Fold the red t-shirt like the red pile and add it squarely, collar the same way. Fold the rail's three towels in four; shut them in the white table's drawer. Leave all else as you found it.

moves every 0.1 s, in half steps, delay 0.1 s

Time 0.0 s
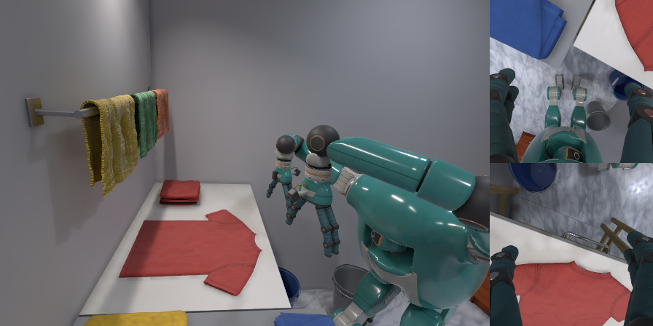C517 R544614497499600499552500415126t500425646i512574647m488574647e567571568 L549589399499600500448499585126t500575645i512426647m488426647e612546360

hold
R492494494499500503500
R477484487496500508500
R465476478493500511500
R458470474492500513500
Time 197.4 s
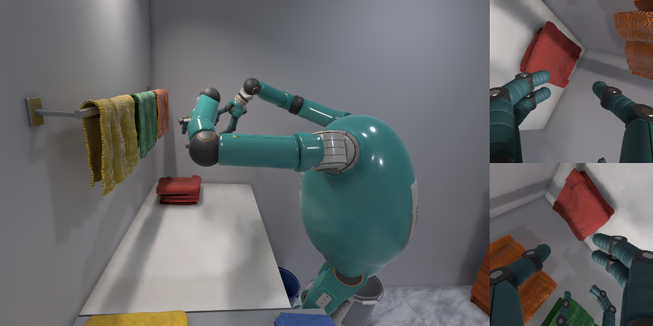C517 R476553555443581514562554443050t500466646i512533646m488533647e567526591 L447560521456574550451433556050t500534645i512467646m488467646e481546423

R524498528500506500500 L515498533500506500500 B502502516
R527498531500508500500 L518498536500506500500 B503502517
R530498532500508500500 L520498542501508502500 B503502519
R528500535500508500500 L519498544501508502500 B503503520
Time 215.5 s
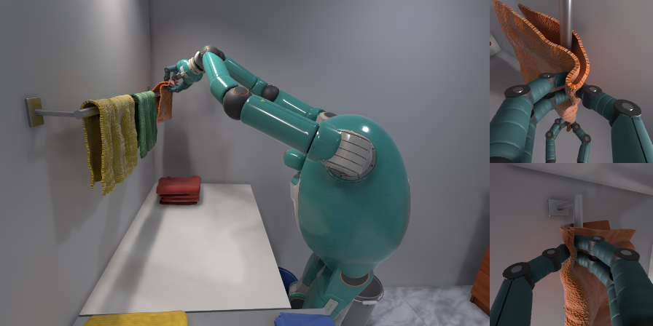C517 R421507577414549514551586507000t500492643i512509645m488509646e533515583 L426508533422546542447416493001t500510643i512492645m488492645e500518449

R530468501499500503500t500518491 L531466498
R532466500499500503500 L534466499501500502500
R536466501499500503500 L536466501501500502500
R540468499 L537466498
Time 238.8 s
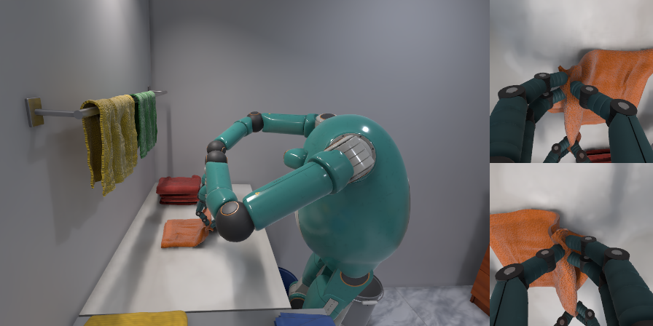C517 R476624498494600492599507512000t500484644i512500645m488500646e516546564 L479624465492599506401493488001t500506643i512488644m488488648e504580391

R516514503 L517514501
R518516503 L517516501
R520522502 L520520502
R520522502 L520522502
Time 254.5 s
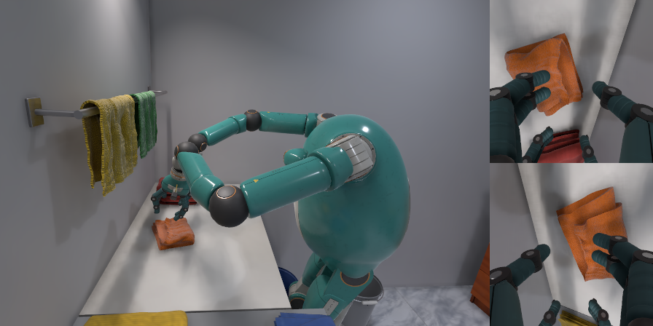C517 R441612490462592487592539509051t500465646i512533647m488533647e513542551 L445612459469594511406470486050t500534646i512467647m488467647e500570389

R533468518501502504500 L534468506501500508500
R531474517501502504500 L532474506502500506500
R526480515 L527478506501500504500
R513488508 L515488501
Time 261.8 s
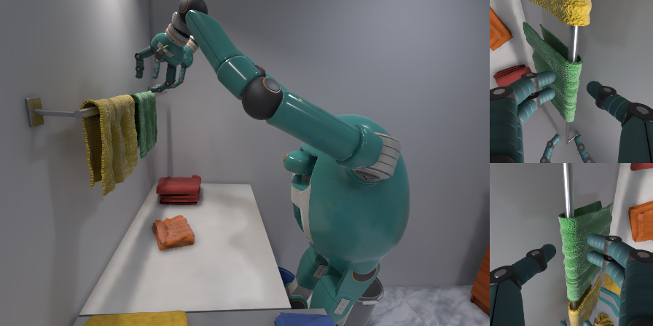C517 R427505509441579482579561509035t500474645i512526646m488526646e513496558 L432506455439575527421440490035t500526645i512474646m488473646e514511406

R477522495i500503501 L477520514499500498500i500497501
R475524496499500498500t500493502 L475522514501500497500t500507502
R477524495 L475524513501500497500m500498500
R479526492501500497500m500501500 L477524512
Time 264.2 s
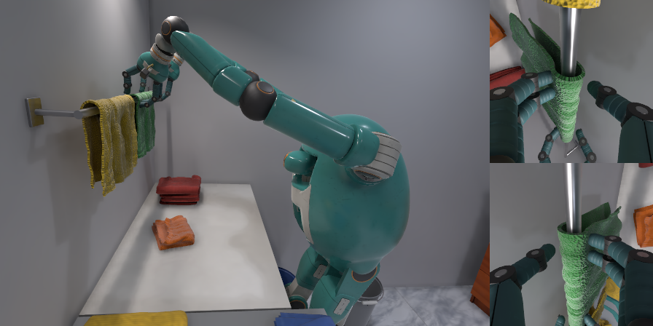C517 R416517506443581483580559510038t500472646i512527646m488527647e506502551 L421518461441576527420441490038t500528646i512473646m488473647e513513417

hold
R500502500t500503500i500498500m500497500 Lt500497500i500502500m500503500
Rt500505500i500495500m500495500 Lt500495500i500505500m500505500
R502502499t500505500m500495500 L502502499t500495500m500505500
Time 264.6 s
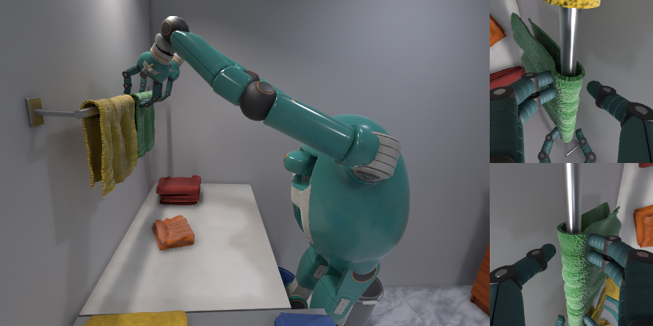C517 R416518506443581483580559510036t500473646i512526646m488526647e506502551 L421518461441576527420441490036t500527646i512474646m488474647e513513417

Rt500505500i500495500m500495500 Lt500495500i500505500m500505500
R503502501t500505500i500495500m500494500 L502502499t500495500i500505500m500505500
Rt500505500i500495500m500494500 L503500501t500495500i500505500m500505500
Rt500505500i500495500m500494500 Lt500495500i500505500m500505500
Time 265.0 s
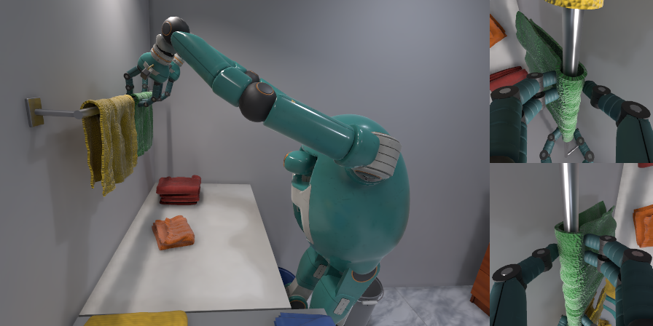C517 R416518506443581483580559510024t500479646i512521647m488520647e506502552 L422518461441576527420441490024t500520646i512479647m488480647e512513416

R500500500t500505500i500495500m500494500 L502500499t500495500i500505500m500505500
Rt500506499i500494499m500493499 Lt500495500i500506500m500506500
R500502500t500507499i500493499m500492499 L500502500t500494500i500506500m500506500
Rt500502499i500493499m500496499 Lt500496499i500507499m500507499
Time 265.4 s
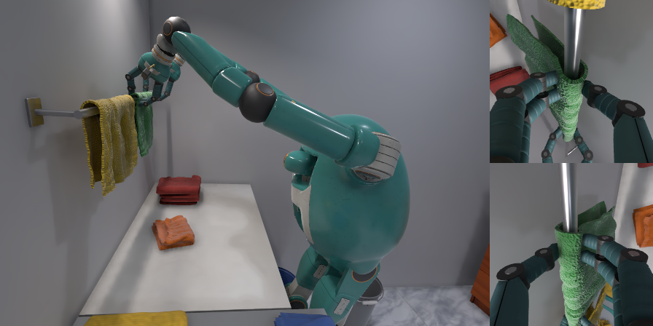C517 R416518506443581483580559510021t500481646i512519647m488518648e507502552 L422518461441576527420441490018t500517646i512481648m488483647e512514415

Ri500493499 Lt500498499i500508499m500508499
Rt500507497i500495498m500494497 Li500504499m500508499
Rt500511496i500493497m500491497 Lt500493498i500506498m500505498
Rt500514495i500491496m500490496 Lt500489497i500508497m500507497
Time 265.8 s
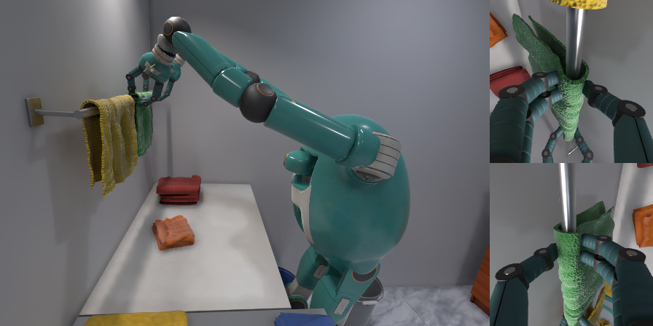C517 R417518506443581483580559510020t500480646i512518648m488517647e507502552 L422518461441576528420441490017t500519647i512483648m488486648e512514415

Ri500491497m500490497 Lt500486495i500510496m500509496
hold
hold
hold
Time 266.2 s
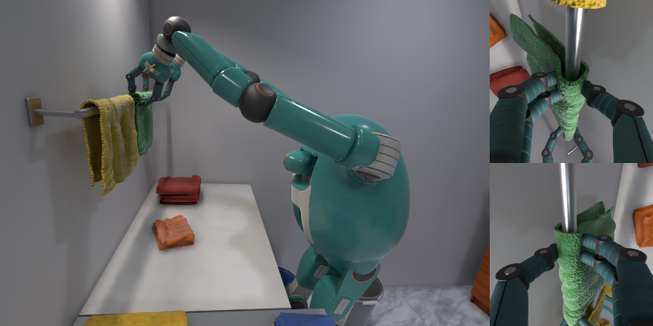C517 R417518506443581483580559510019t500481646i512518647m488517647e507502552 L422518461441576528420441490015t500516646i512482648m488486647e512514415

R496500499
hold
hold
hold
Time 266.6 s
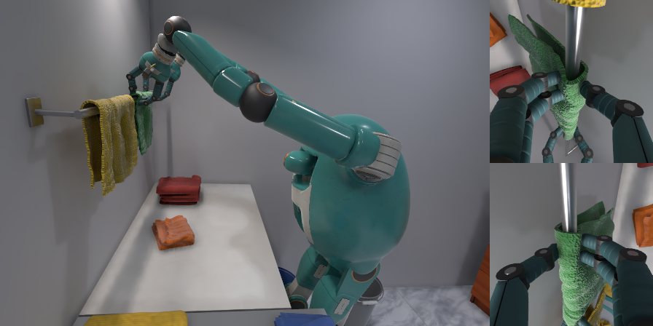C517 R416518506444581483581558510019t500481646i512518647m488517647e506502552 L423517461441576528420441490013t500515646i512483648m488487647e512514415

hold
hold
R498498501 L496504499
R500496500 L497502499
R503494501 L498500501
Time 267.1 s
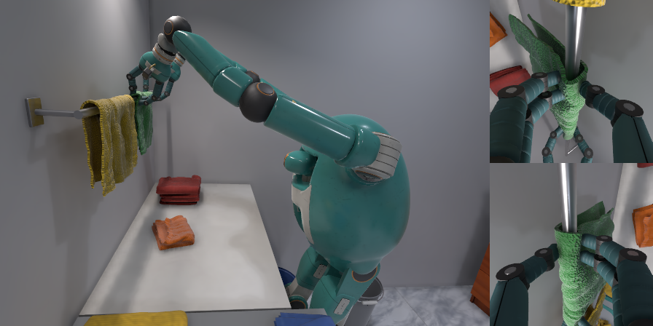C517 R416518506444581483581558510019t500481646i512518647m488517647e506502552 L423517461441576528420441490012t500515646i512483648m488488647e512514415

R503492501 L500498500
R504492501 L502498499
R502494499t500512496 L500498500
R500500500 L500498500
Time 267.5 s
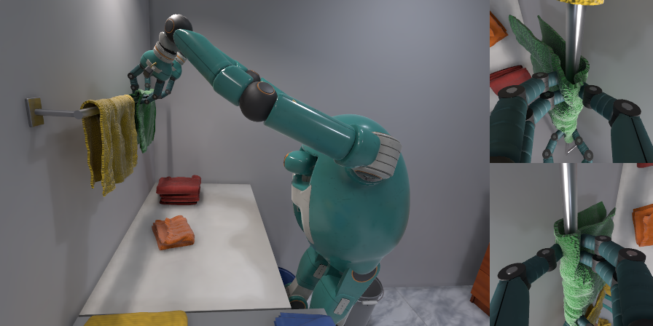C517 R418516506443580483580559510010t500487644i512515646m488513646e507502553 L423516461441576527420441490006t500511644i512484647m488491646e512513415

R498500501 L500496500i500509497
R500500500m500494498 L502496499
R502498499 L503494501
R503496501 L502494499
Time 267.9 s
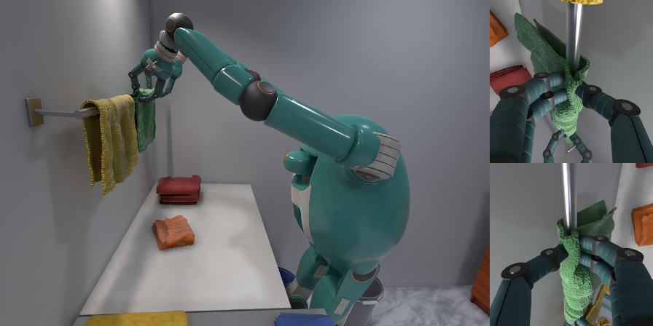C517 R418515506443581483580559510006t500490644i512513646m488512646e507501553 L424515461441576527420441490004t500510644i512487646m488490646e513513415

R501496502m500494498 L503496501
R503496501t500505498 L503496501
R504496499 L503496501
R504494499i500496499 L504496499
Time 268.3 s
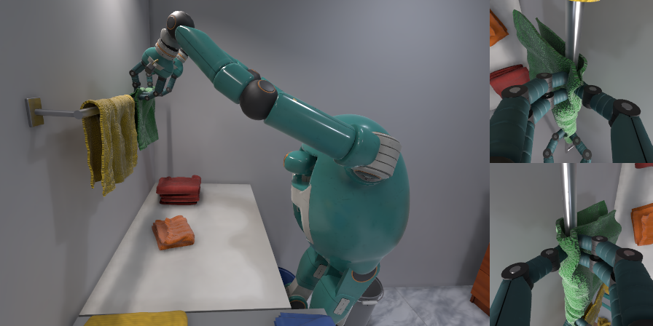C517 R419514506443581483580559510004t500490644i512512645m488511646e508501553 L424514462441576527420441490003t500510644i512489646m488490646e513512415

R502496499 L504496499
R503496501 L504496499
R504496501 L504496501
R504496501 L504494501
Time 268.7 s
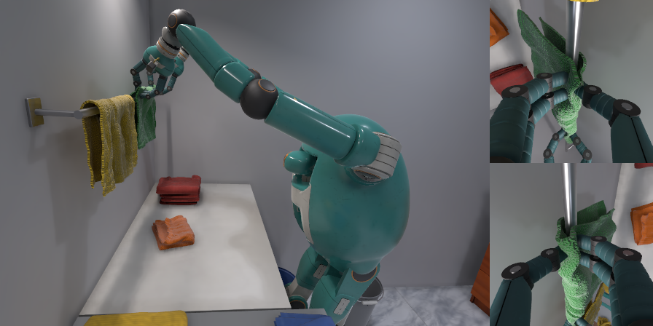C517 R420513506443581483580559510004t500490644i512511645m488511646e508500553 L425513462441576527420441490003t500510644i512489646m488490646e513512415

R504496501 L503494501
R504496501 L503496501
R502496499 L504496501
R502496499 L504496499
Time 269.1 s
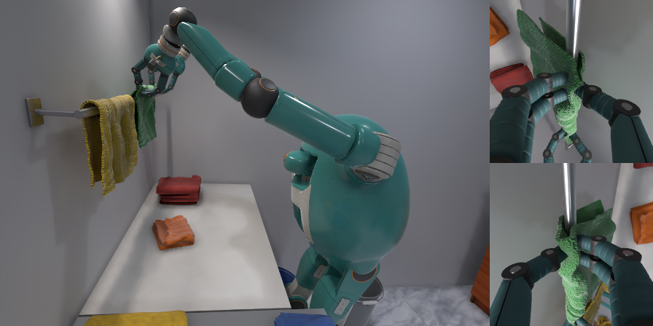C517 R421512506443581483580559510004t500490644i512511645m488511646e509500554 L426512462441576527420441490003t500510644i512489646m488490646e513511415

R504494499 L503494501
L503496501
hold
hold
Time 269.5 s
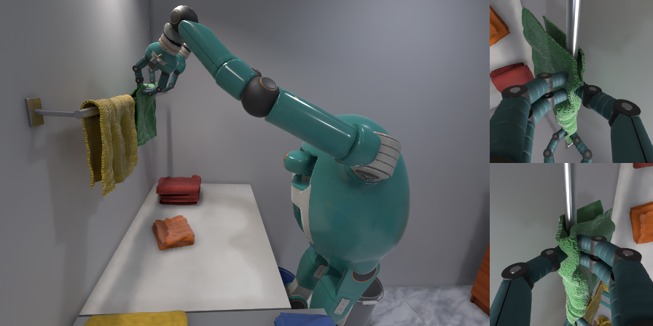C517 R421511506443581483580559510004t500490644i512511645m488511646e509499553 L427511462441576528420441490003t500510644i512489646m488490646e514510415

hold
hold
hold
hold
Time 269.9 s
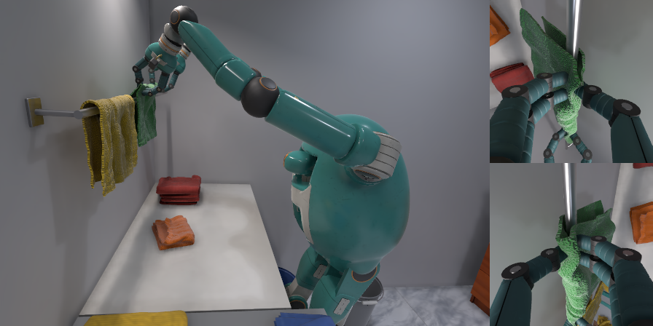C517 R421511506443581483580559510004t500490644i512511645m488511646e509499553 L427511462441576527420441490003t500510644i512489646m488490646e514510415

hold
hold
hold
hold
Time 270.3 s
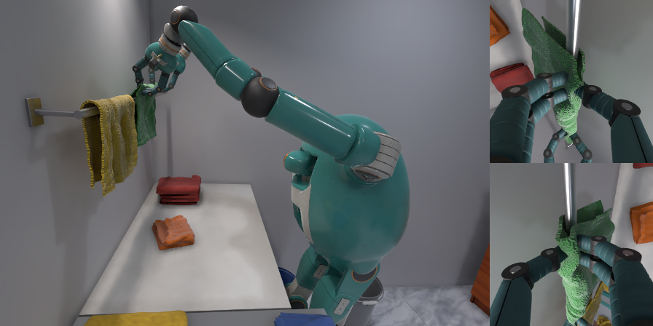C517 R421511506443581483580559510004t500490644i512511645m488511646e509499553 L427511462441576527420441490003t500510644i512489646m488490646e514510415

hold
hold
hold
R511486503499500504500t500507497i500495498m500493497 L511486503499500504500t500492497i500506498m500507498
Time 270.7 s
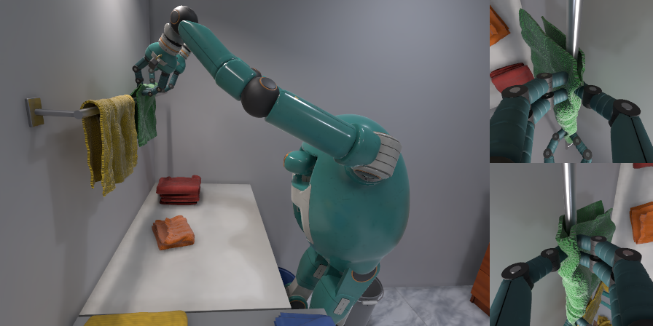C517 R421511506443581483580559510004t500490644i512511645m488511646e509499553 L427511462441576527420441490003t500510644i512489646m488490646e514510415

R525470504499500511500t500514494i500490496m500487495e520482529 L524470503498500507500t500485493i500511496m500512495
R535458505498500513500t500518491i500486494m500484493e529478537 L535458503499500509500t500481490i500515494m500516493
R542456505498500513500m500484493 L540454506497500511500t500480489i500515493
R547454508498500513500t500518490i500486494m500483493 L545454508498498513500m500517492e504496480
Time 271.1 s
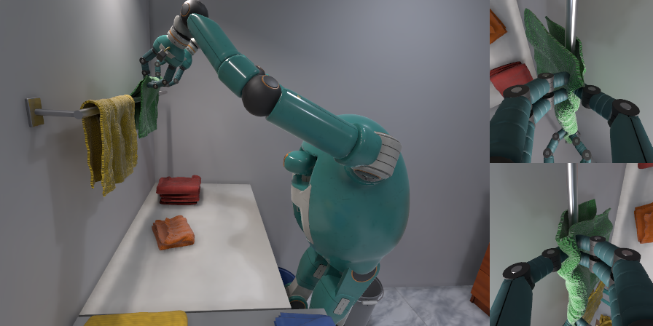C517 R427504507437576482576565509002t500491643i512510645m488510646e513496559 L432504463437573527423436491001t500509644i512491645m488490646e514509411

R551454508498500513500 L551454508498498513500
R556452511500502513500 L554456512497500511500
R559456512499502511500 L557458513497502511500
R557462513499502509500 L555462513499502509500
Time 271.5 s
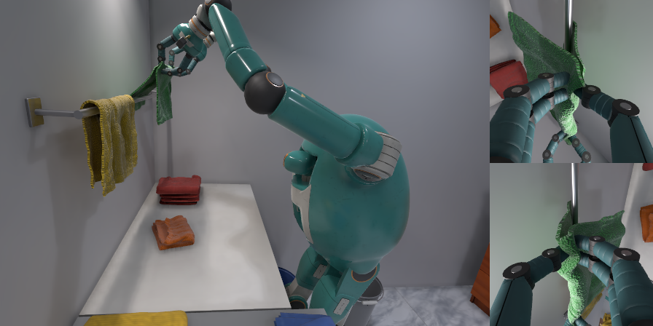C517 R438494509430569482569572508001t500491644i512509645m488510646e520493567 L444494465429566525430429492001t500509644i512491645m488491646e516507407

R551470515498502507500t500519490 L546470512499502509500
R545478515497502505500 L538476513498504507500
R537484511499502503500 L533482510499504504500
R523488505 L519490506
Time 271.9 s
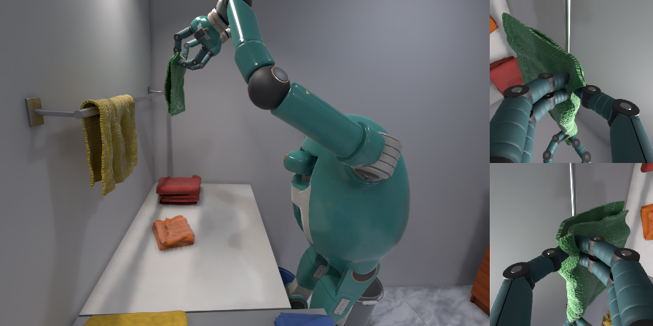C517 R449488513426565482565576506001t500491644i512509645m488510646e526492574 L453487468426562526435425494001t500509644i512491645m488491646e517505404

hold
hold
R498502501 L500500500
hold
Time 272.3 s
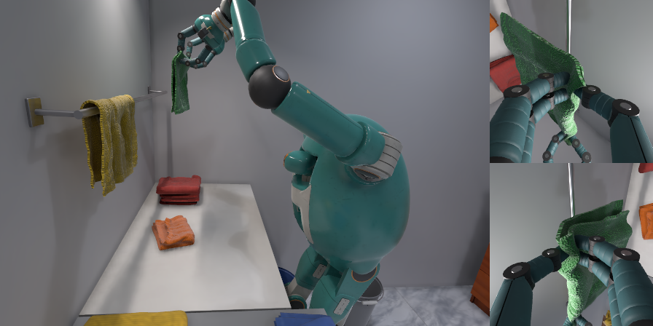C517 R451487513426565483565576506001t500491644i512509645m488510646e527491575 L455487468426562526435424494001t500509644i512491645m488491646e518504404

hold
L500500500
hold
hold
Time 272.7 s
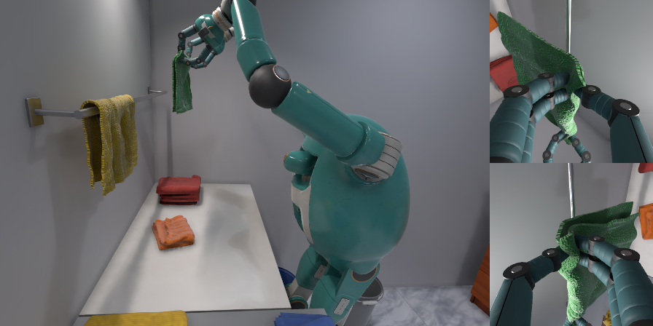C517 R451487513426565483565576506001t500491644i512509645m488510646e527491575 L455486468426562526435424494001t500509644i512491645m488491646e518504404

B494500500
B480500500
R506496500501500502500 L506498500499500503500 B465500500
B458500500
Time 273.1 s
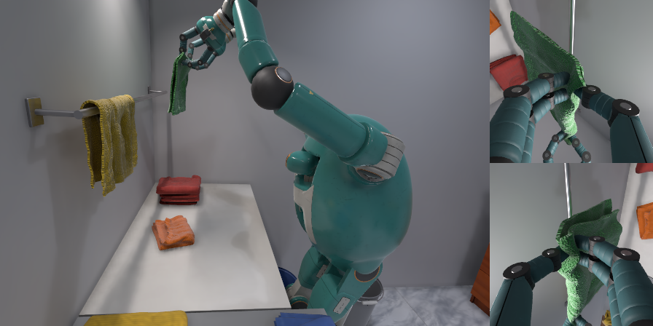C517 R454488513426565483565575506001t500491644i512509645m488510646e530492575 L458488469426562526434425494001t500509644i512491645m488491646e521504405

B460500500
B472500500
B489500500
hold
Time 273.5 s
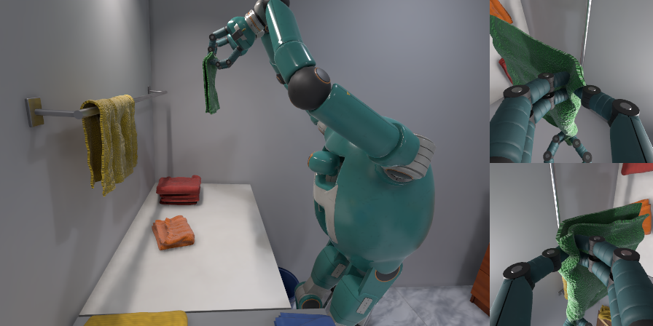C517 R474486516425564483564577506001t500491644i512509645m488510646e547491577 L478486471425561526436423495001t500509644i512491645m488491646e538504406

hold
hold
hold
L509496501500500500500
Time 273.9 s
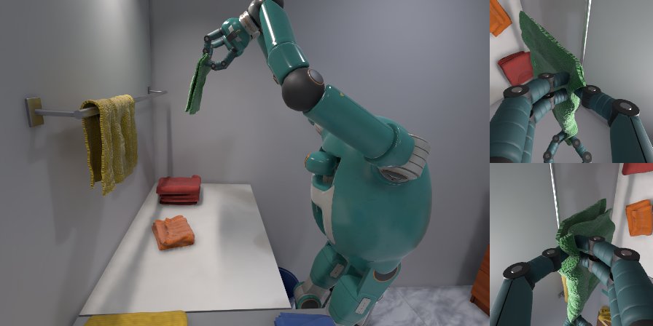C517 R470487515425564483564576506001t500491644i512509645m488510646e546492577 L474487470425561526435424495001t500509644i512491645m488491646e537504406

hold
L494504500
hold
hold
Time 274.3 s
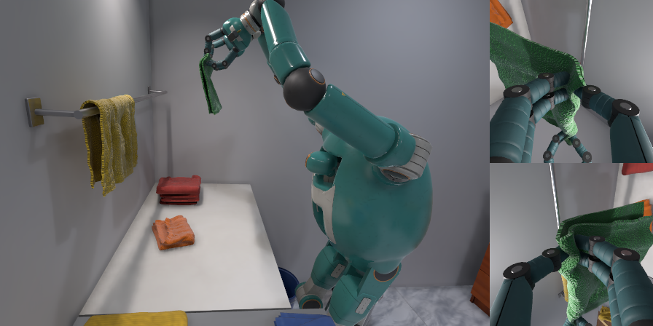C517 R470487515426565483565576506001t500491644i512509645m488510646e547491577 L474487471426562526435424495001t500509644i512491645m488491646e537504406

R502500499 L502500499
hold
R498502501
hold
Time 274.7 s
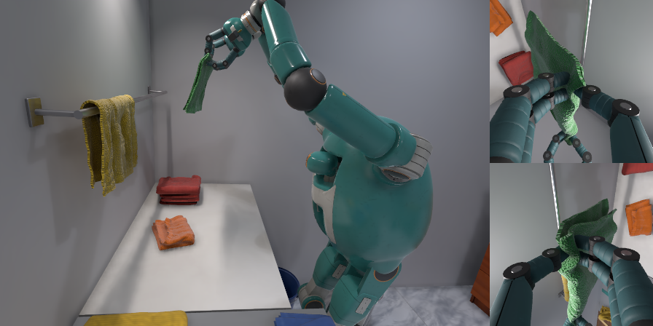C517 R471487515425564483564576506001t500491644i512509645m488510646e547492577 L475487471426562526435424495001t500509644i512491645m488491646e537504406

hold
hold
hold
hold
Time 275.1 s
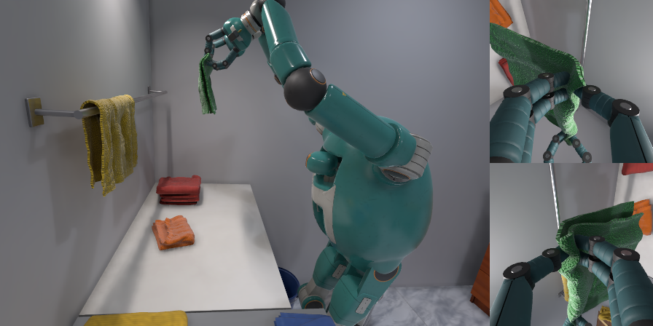C517 R471487515425564483564576506001t500491644i512509645m488510646e547491577 L475487471426562526435424495001t500509644i512491645m488491646e537504406

hold
hold
hold
hold
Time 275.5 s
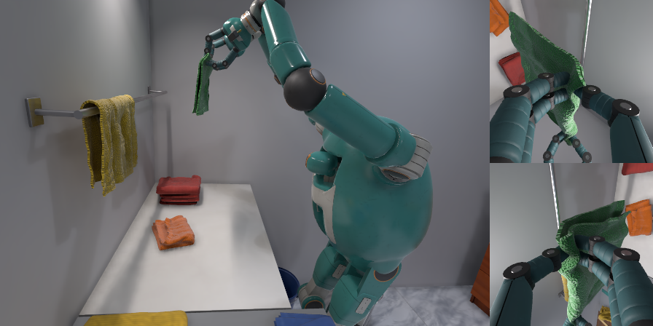C517 R471487515425564483564576506001t500491644i512509645m488510646e547492577 L475487471426562526435424495001t500509644i512491645m488491646e537504406

hold
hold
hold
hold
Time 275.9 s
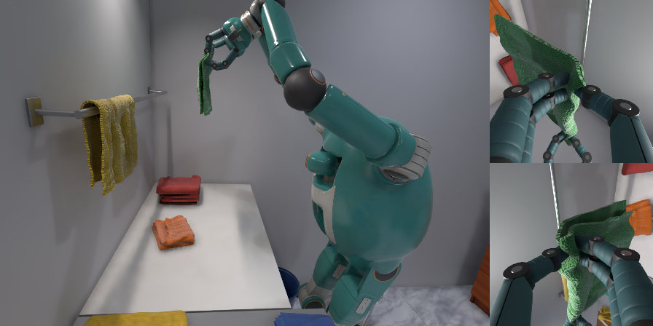C517 R471487515425564483564576506001t500491644i512509645m488510646e547492577 L475487470426562526435424495001t500509644i512491645m488491646e537504406

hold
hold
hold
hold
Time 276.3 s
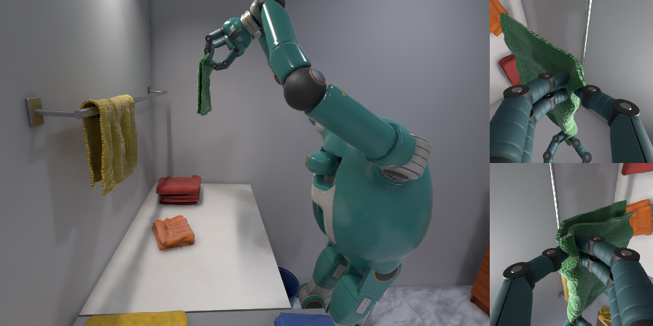C517 R471487515425564483564576506001t500491644i512509645m488510646e547492577 L475487471426562526435424495001t500509644i512491645m488491646e537504406

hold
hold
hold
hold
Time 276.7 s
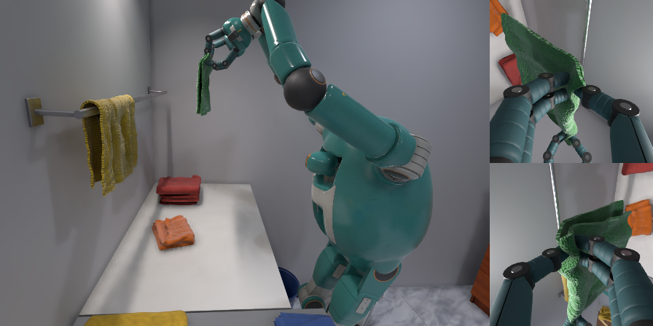C517 R471487515425564483564576506001t500491644i512509645m488510646e547492577 L475487471426562526435424495001t500509644i512491645m488491646e537504406

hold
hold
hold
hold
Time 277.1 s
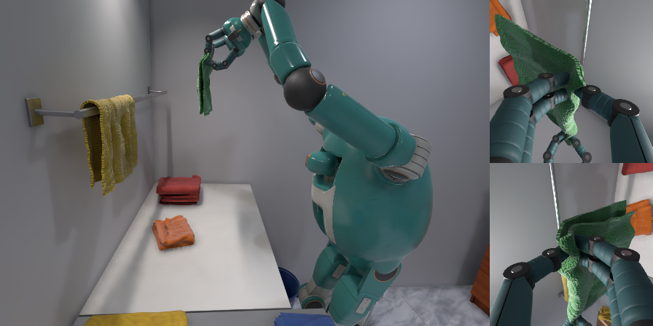C517 R471487515425564483564576506001t500491644i512509645m488510646e547492577 L475487471426562526435424495001t500509644i512491645m488491646e537504406

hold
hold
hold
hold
